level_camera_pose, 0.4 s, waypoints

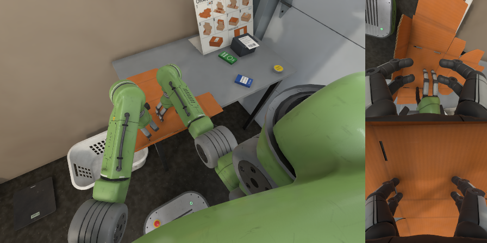R -54 690 459, -2 100 4, -89 0 -46, 108, tips 18 -63 147, 18 61 148, -18 64 147, -18 -62 147. L -159 593 334, -5 97 22, -69 -19 69, 46, tips 18 31 131, 18 -31 130, -18 -31 131, -18 31 130. Base. Camera 1511, 0 86 50, 100 0 0
R486673365498600504411500454108t500500500i500500500m500500500r500500500 L460648333495597522431481569046t500500500i500500500m500500500r500500500 B500500500

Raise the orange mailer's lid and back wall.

R491670359487596526411500455112t500499500i500503499r500499500 L450646336519597515405513530046m500501500
